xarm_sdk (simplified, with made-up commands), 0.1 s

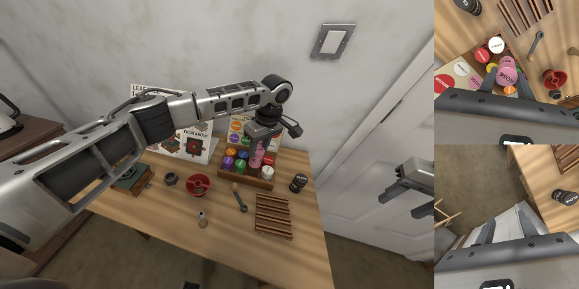R 340 -400 172, 0 0 -100, 48 88 0, 49. L 482 -73 165, 0 0 -100, -58 81 0, 40. Base. Head 9 43. Camera 122 12 516, 72 11 -68, 15 -99 0
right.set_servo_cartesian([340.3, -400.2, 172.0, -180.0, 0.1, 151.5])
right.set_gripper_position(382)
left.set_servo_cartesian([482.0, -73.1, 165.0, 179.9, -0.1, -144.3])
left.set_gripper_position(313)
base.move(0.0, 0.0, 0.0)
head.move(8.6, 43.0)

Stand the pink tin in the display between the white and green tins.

right.set_servo_cartesian([340.3, -400.0, 172.2, -180.0, 0.1, 151.5])
left.set_servo_cartesian([481.9, -72.9, 160.0, 180.0, 0.1, -144.3])
left.set_gripper_position(236)
base.move(-0.2, 0.0, 0.0)
head.move(8.7, 42.9)
